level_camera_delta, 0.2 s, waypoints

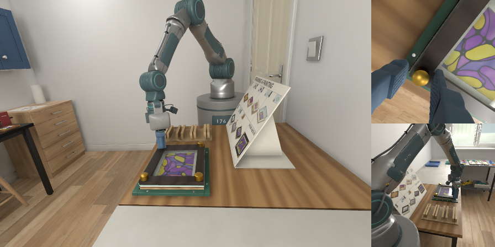R -121 301 641, 2 100 -9, 23 -9 -97, 38. Base. Camera 352, -3 32 95, 100 8 0

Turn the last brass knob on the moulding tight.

R508501504500443500496 B500500500
